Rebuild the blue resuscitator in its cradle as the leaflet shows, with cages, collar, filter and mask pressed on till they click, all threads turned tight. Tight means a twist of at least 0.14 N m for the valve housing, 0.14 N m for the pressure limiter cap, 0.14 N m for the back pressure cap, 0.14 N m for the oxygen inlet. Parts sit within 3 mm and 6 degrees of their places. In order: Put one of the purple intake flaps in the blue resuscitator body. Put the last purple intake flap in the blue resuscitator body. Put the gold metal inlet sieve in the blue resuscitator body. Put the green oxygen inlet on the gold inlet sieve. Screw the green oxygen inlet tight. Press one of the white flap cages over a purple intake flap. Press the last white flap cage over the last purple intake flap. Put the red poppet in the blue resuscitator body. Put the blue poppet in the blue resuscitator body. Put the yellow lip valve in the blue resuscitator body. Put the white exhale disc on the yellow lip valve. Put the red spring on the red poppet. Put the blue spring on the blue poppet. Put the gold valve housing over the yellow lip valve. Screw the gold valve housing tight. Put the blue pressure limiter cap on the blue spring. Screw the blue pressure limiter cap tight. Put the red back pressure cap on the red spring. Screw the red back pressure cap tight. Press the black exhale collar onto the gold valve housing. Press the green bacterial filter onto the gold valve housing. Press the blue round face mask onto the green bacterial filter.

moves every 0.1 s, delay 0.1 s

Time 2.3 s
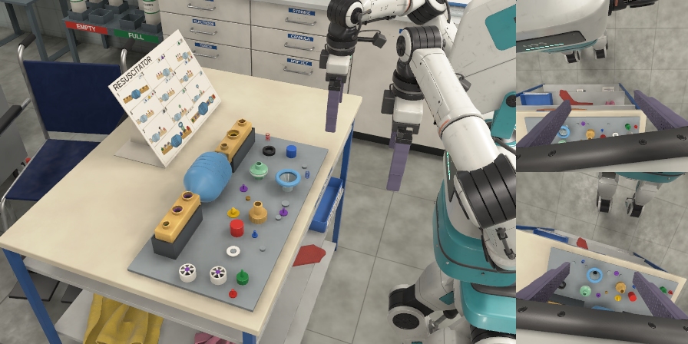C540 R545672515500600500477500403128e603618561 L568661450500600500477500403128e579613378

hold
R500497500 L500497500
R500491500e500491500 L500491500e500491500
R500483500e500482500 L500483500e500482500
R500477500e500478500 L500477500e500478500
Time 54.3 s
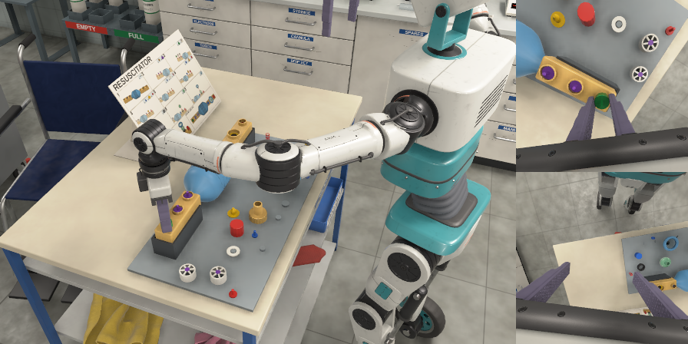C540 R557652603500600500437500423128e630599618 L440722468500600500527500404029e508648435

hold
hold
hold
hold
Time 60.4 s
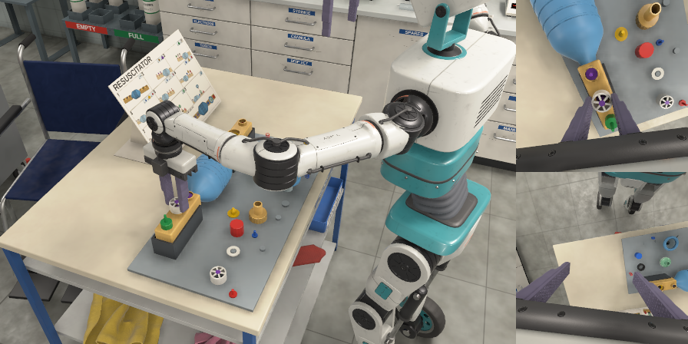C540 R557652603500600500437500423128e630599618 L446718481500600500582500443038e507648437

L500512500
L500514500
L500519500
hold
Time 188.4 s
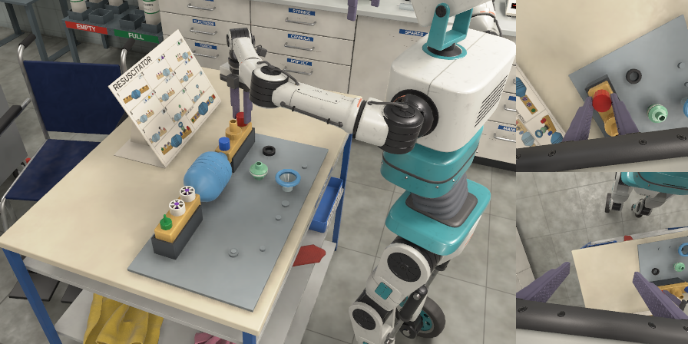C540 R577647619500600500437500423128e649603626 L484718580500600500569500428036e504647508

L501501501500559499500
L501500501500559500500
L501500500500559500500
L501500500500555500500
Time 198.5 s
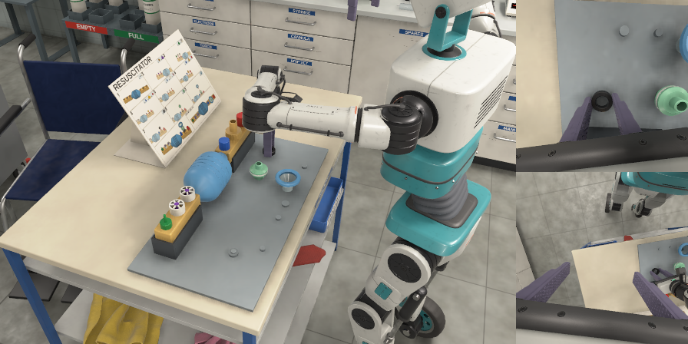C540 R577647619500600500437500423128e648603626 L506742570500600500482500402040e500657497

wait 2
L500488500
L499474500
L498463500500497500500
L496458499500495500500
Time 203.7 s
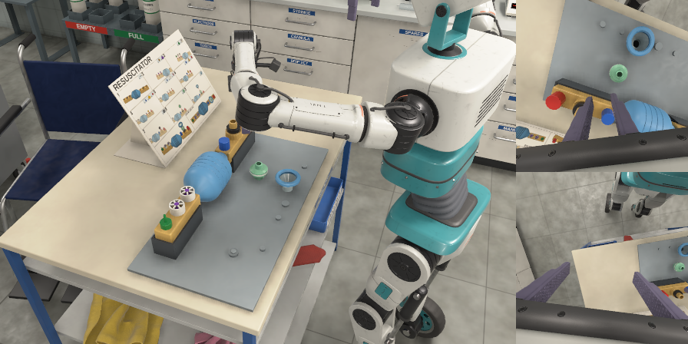C540 R577647619500600500437500423128e649602626 L489709550499600500512500401035e497642477

L521534475
L516533481
L509528488
L504521495
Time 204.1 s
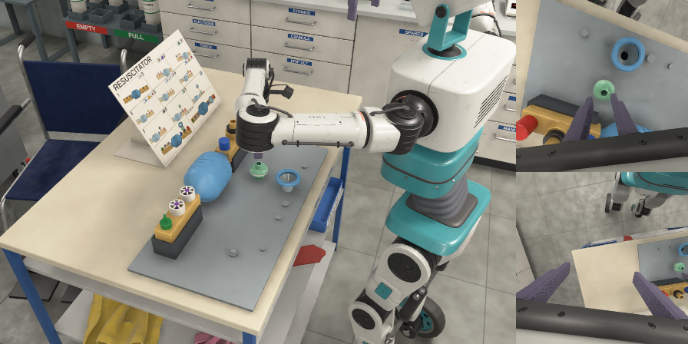C540 R577647619500600500437500423128e648603626 L497723540500600500512500401035e497647466

L502511498
hold
L500500500
hold
L500501500
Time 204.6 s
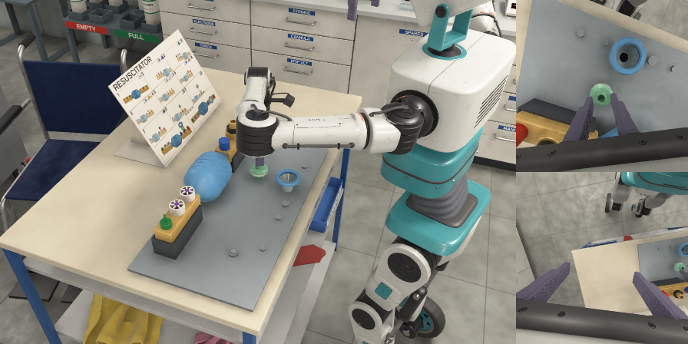C540 R577647619500600500437500423128e648603626 L498727539500600500512500401035e497650465

L500508500
L500515500
L500514500
L500510501
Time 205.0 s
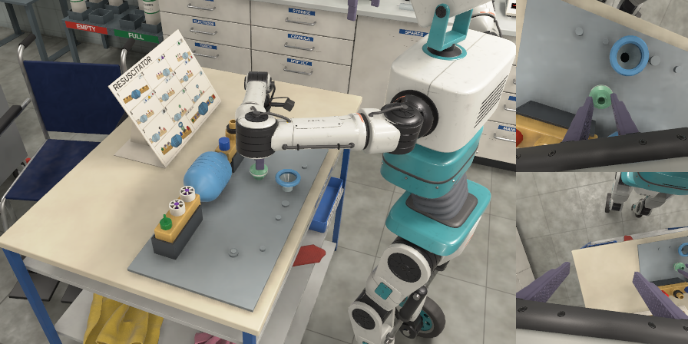C540 R577647619500600500437500423128e648603626 L498731539500600500512500401035e497651465

hold
L500502500
hold
L500500500500500500475
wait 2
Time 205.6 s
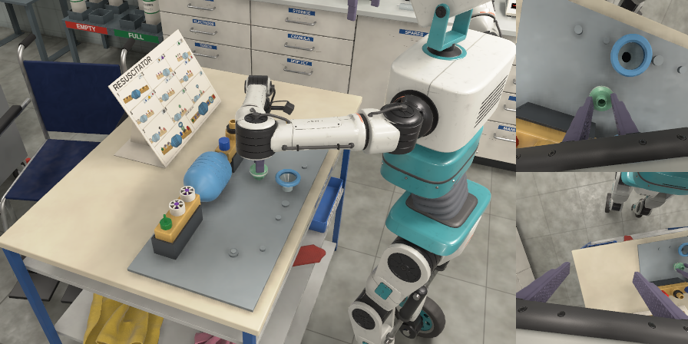C540 R577647619500600500437500423128e648603626 L498733539500600500512500401035e497652465

hold
hold
hold
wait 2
L500487500
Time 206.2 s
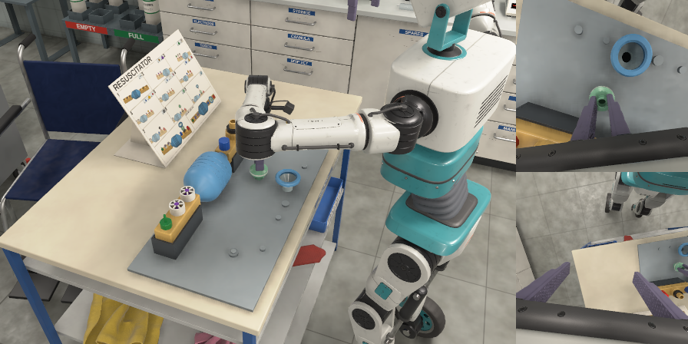C540 R577647619500600500437500423128e648603626 L498733539500600500512500401020e497652465

L499474500
L498463501
L496456504e501481504
L491451511e501477511
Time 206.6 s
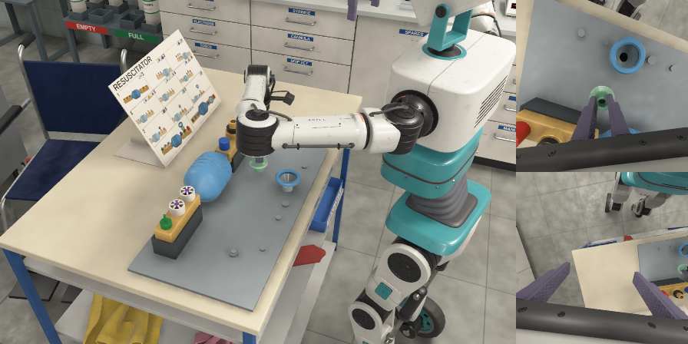C540 R577647619500600500437500423128e648603626 L497723539500600500512500401020e497649464

L485450519
L478456527
L473464534
L471476536
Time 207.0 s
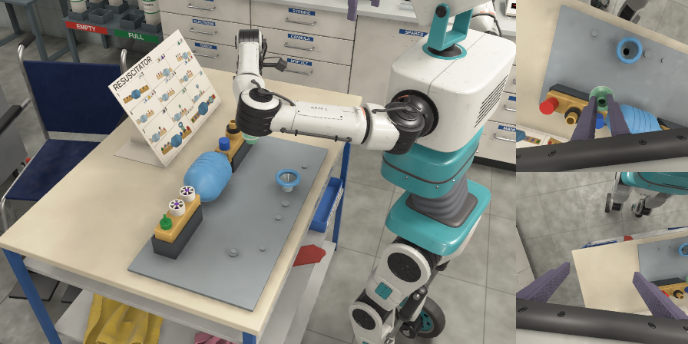C540 R577647619500600500436500423128e649603626 L491702547501600500512500401020e498640473

L472487535
L477498527
L484504518
L491505509
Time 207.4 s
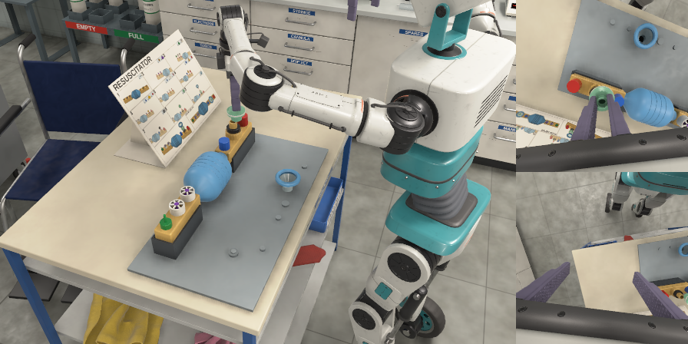C540 R577647619500600500437500423128e649603626 L480695562501600499512499401020e500637491

hold
hold
hold
L500505500
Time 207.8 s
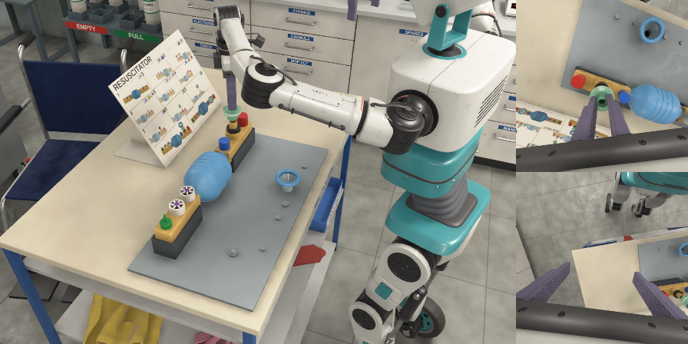C540 R577647619500600500437500423128e649603626 L478696564500600500512500401020e500638493

L501510501
L501511501
L500510500
L500509499
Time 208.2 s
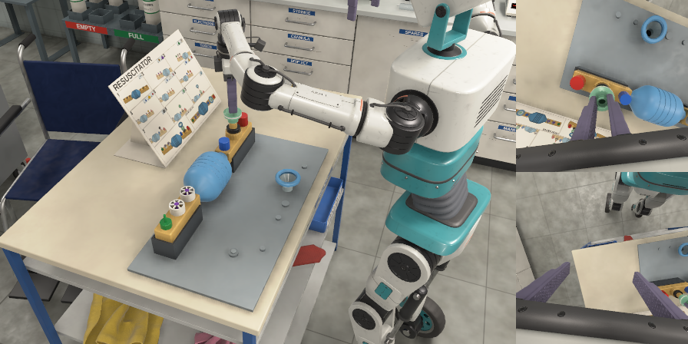C540 R577647619500600500437500423128e649603626 L478699565500600500512500401020e500639493

L500510500
L500511500
L500512500
L500515500
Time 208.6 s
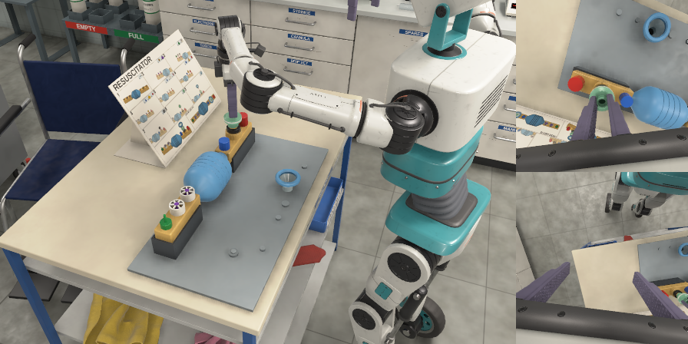C540 R577647619500600500437500423128e648603626 L478703565500600500512500401020e500641493

L500518499
L500518499
L500518499
hold
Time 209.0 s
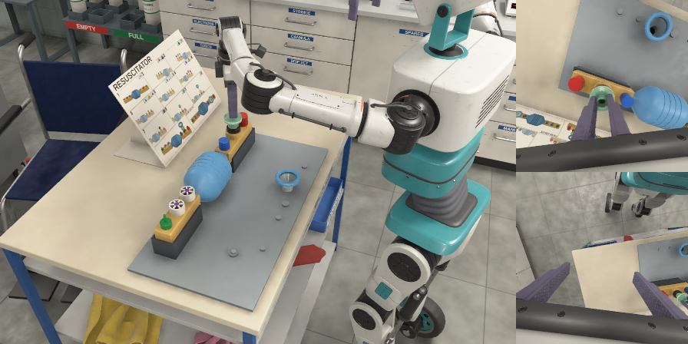C540 R578647619500600500437500423128e649603626 L478703565499600501512501401020e499641492

hold
L500512499
L500507499
L500504499
L500502499499500499510
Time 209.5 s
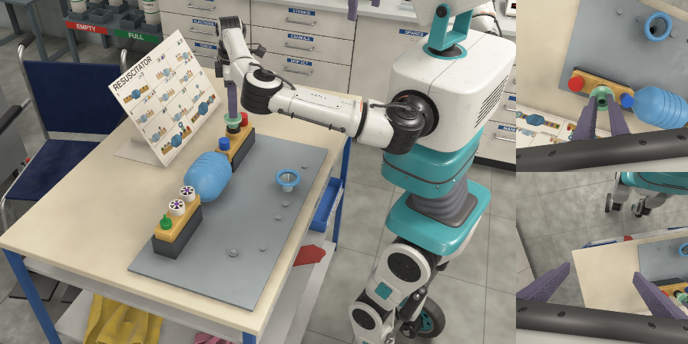C540 R577648619500600500436500423128e649603626 L478703565499600500511501401020e500641493

L500501499
hold
hold
hold
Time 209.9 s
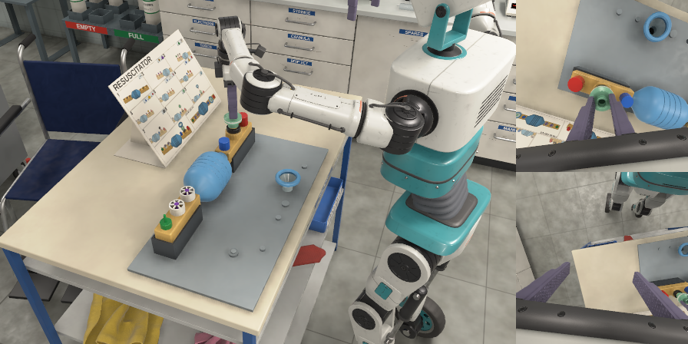C540 R577647619500600500437500423128e649603626 L478703565500600500511500401030e500641493

hold
hold
hold
L500488500
L502476499e503486499
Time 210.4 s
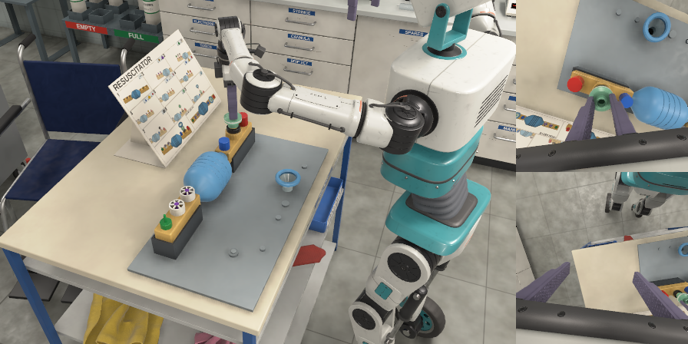C540 R577647619500600500437500423128e648603626 L478703564500600499512499401030e500641493

L511474491
L521482481500500500540
L529497472501500500540
L535511466500500500540
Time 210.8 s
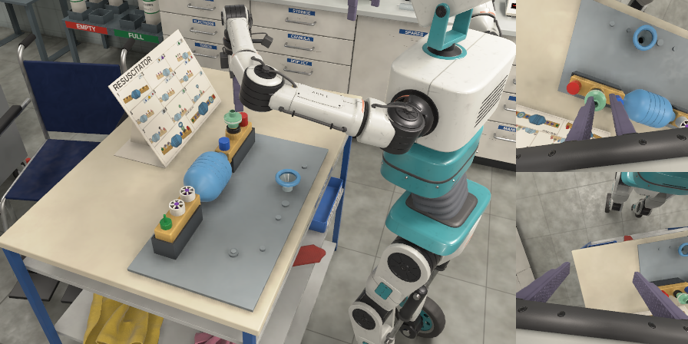C540 R577647619500600500437500423128e649603626 L485694559500600500511500401030e500636488

L537520465500500499540
L537524467500500499536
L535527468e501510468
L534530468e503508471
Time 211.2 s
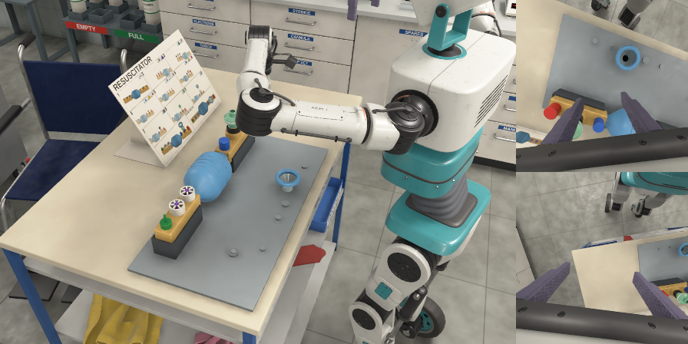C540 R577647619500600500437500423128e649603626 L500702544499600501511501401086e498640470

L533533469e503513473
L531534472e503516476
L527535476e503515481
L522534481e503512488
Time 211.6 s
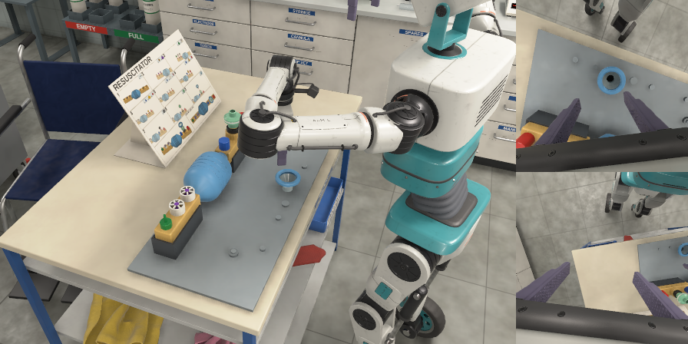C540 R577647619500600500437500423128e649602626 L514717530499600501512501401087e499645457

L514528487
L507521493
L502511497
hold
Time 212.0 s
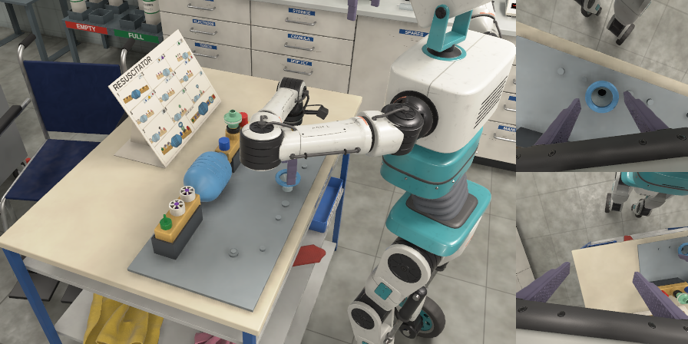C540 R577647619500600500437500423128e648603626 L519728525500600500512500401087e500650453

L500500501
hold
L500501500
L500508500
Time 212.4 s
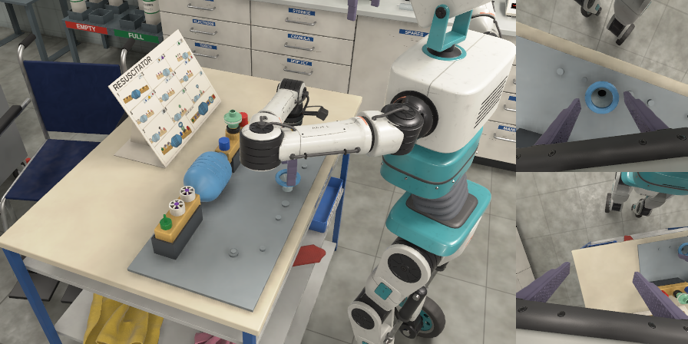C540 R577647619500600500437500423128e648603626 L519728526500600500512500401087e500650453

L500515500
L500514500
L500510500
L500505500
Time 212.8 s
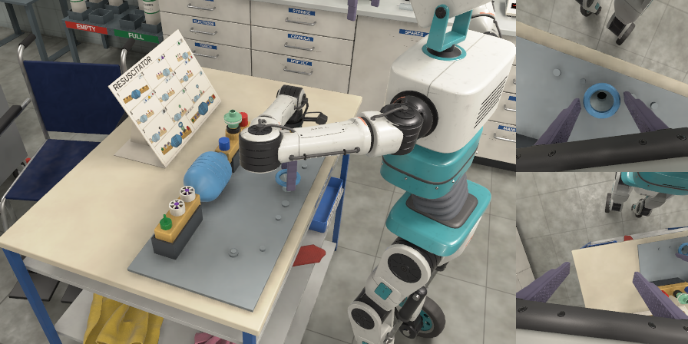C540 R577647619500600500437500423128e648603626 L519733526500600500512500401087e499652454

hold
hold
L500500500500500500475
hold
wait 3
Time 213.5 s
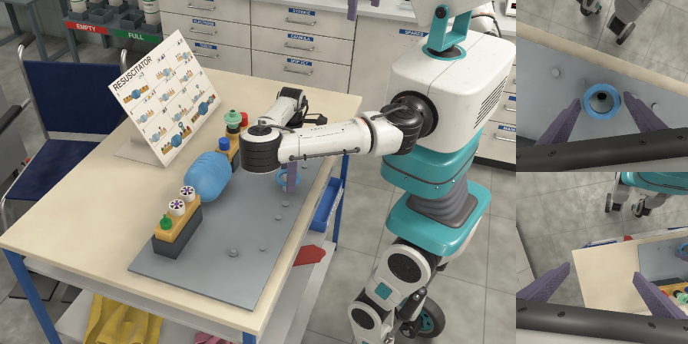C540 R577647619500600500437500423128e648603626 L519734526500600500512500401081e499653454

hold
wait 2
L500487500
L500473500
L498462502
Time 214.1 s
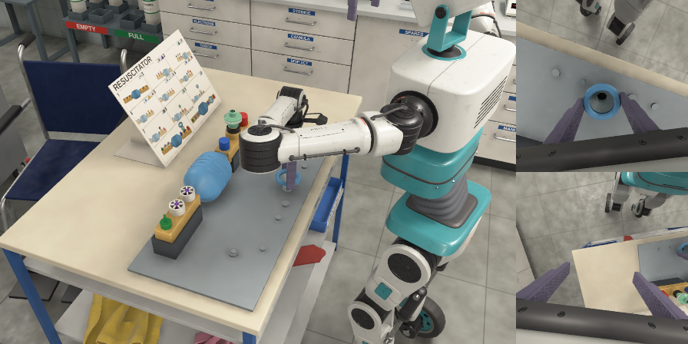C540 R577647619500600500437500423128e648603626 L519732525500600500512500401072e500652454

L495456504
L490451509e500479507
L484449515e499477514
L476452522e498479521
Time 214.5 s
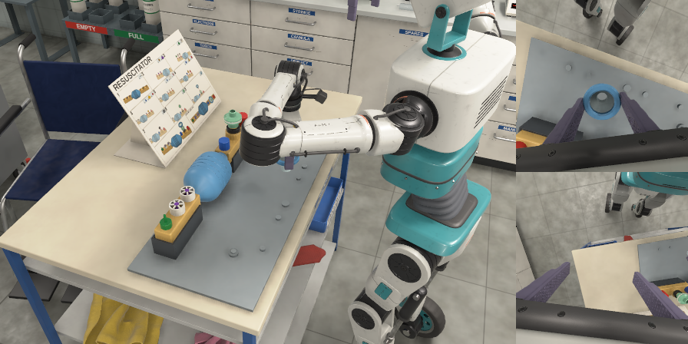C540 R577647619500600500437500423128e648603626 L517713528500600500511500401072e500645454

L470459528e497483527
L465467533e497485532
L462474535
L459482537
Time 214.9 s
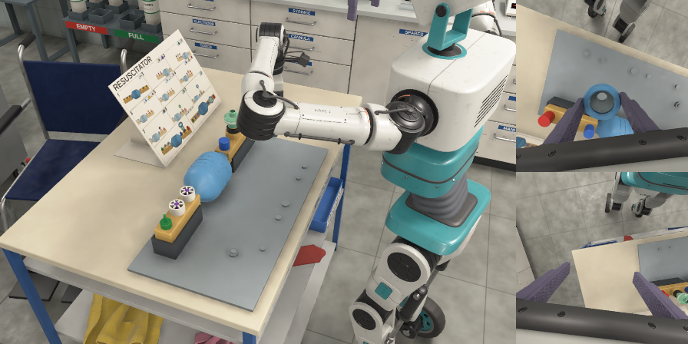C540 R577647619500600500436500423128e649603626 L504695539501600500511500401072e499637465

L457488539
L459494537
L463497533
L471500525
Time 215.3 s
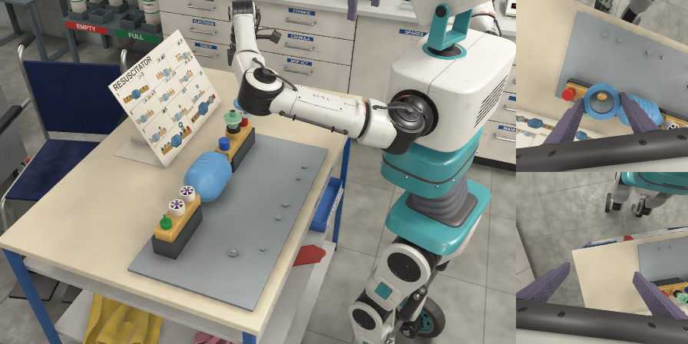C540 R577647619500600500437500423128e649603626 L487688556502600500511500401072e499634483

L479502517
L488503509
hold
hold
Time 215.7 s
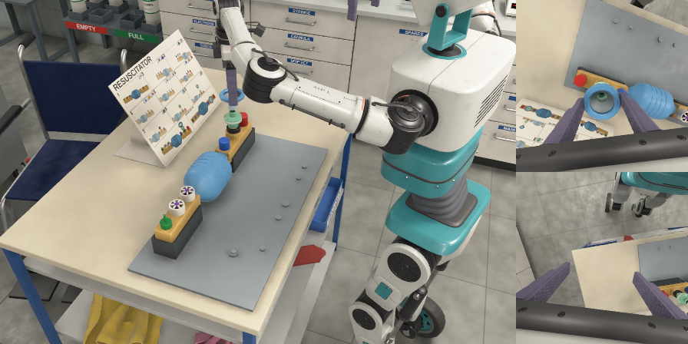C540 R577647619500600500437500423128e649603626 L478688564501600500511500401072e501635494

hold
L500504500
L500509501
L500511500
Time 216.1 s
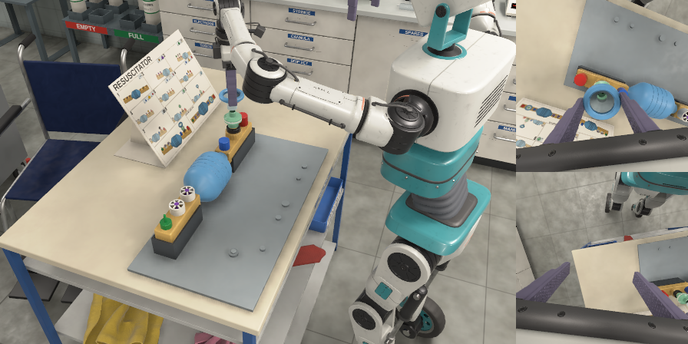C540 R577647619500600500437500423128e649603626 L478689565500600500511500401072e501635494

L500510500
L500510500
L500510500
L500510500
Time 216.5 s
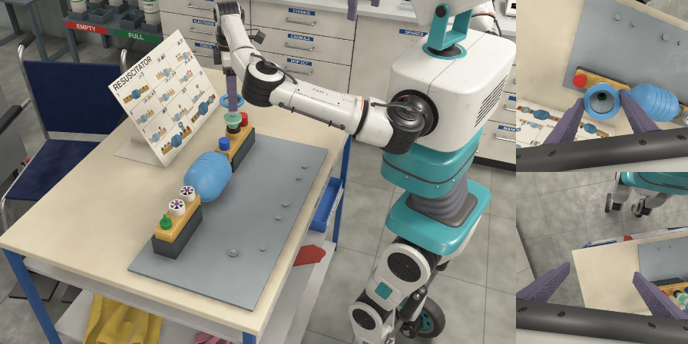C540 R577647619500600500437500423128e649603626 L478694565500600500511500401072e501637494

L500511500
L500515500
L500518500
L500518500499500499500
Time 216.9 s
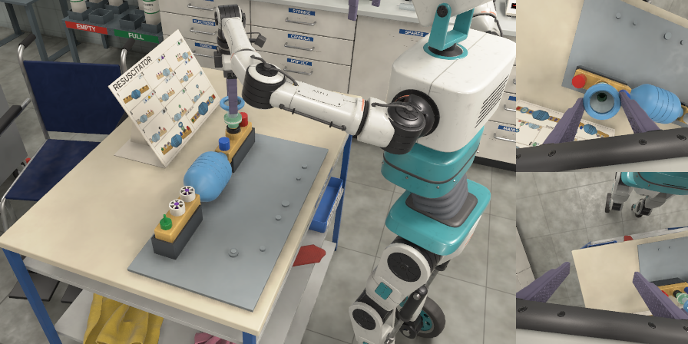C540 R578647619500600500437500423128e649602626 L478695565499600501512501401072e500638493

hold
hold
hold
L500511499
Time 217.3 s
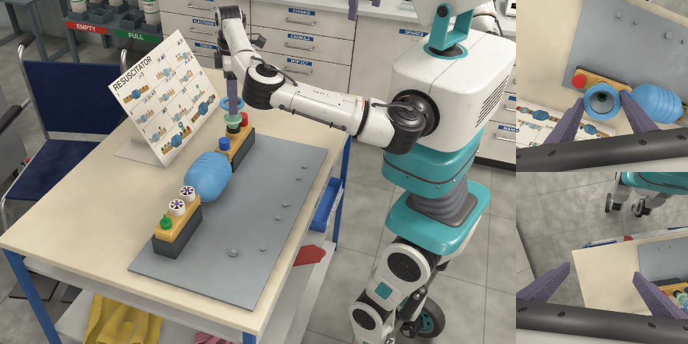C540 R578647619500600500437500423128e649603626 L478696565499600501512501401072e500638493

L500505499e500499501
L500502500e501497501
L500500500499500499511
hold
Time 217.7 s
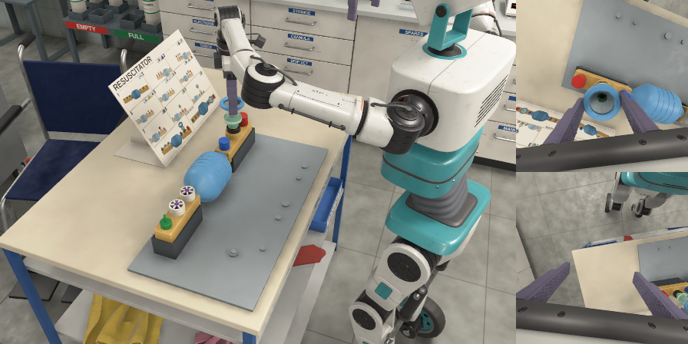C540 R577648619500600500437500423128e649603626 L478696565500600501511501401071e500638493

hold
hold
hold
hold
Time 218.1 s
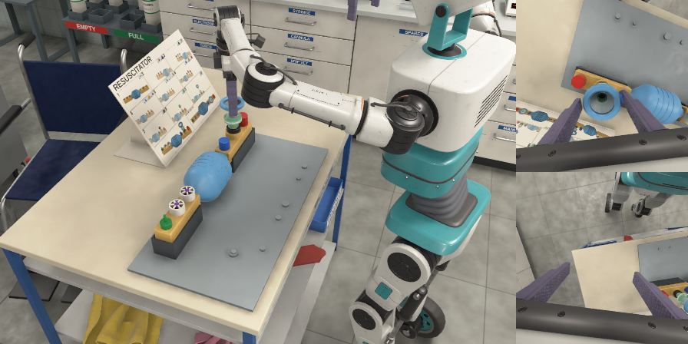C540 R577647619500600500437500423128e649603626 L478696565500600500511500401082e500638493

L500487500
L502475498
L514473492
L527479485
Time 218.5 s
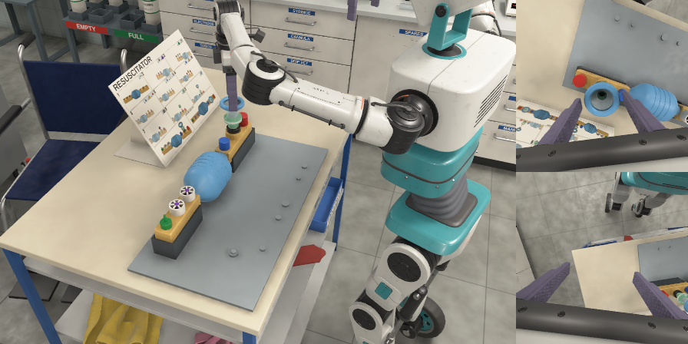C540 R577647619500600500437500423128e649602626 L478691564500600500511500401082e501635494

L539487479
L546495475
L546500475e499496470
L542502478
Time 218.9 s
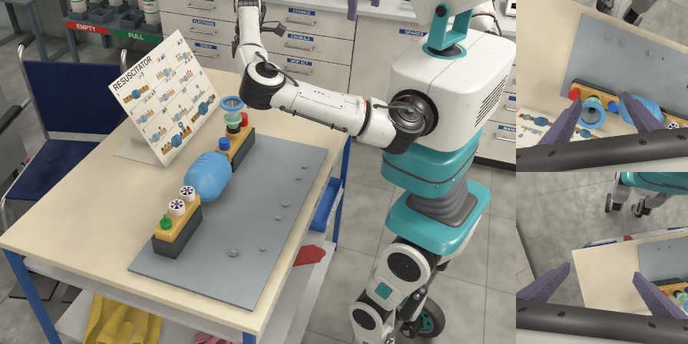C540 R577647619500600500437500423128e649603626 L494685556499600500511500401082e500632482

L532504483
L522503488
L512502494
hold
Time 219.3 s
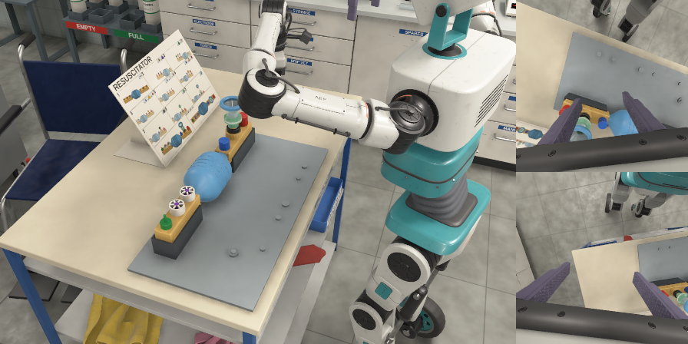C540 R577647619500600500437500423128e649602626 L508686548499600500512500401082e500632474

hold
hold
hold
hold
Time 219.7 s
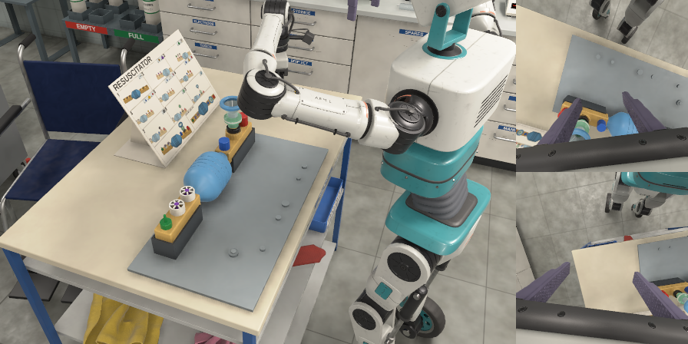C540 R577647619500600500437500423128e649602626 L509686547500600500512500401082e500632474

hold
hold
hold
hold
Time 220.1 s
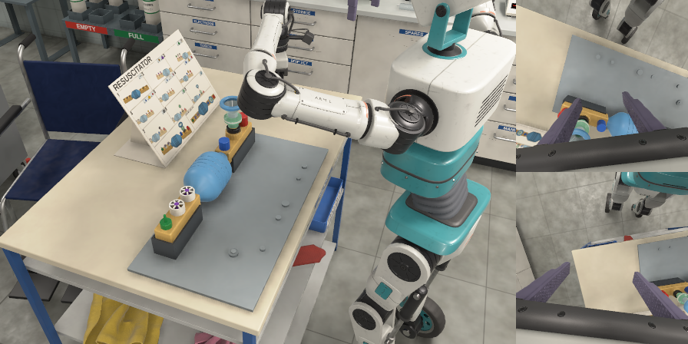C540 R577647619500600500437500423128e649602626 L509686547500600500511500401082e500632474

hold
hold
hold
hold
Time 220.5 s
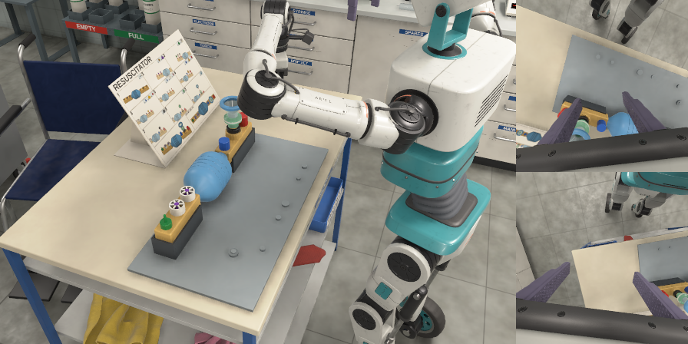C540 R577647619500600500437500423128e649602626 L509686547500600500511500401082e500632474

done
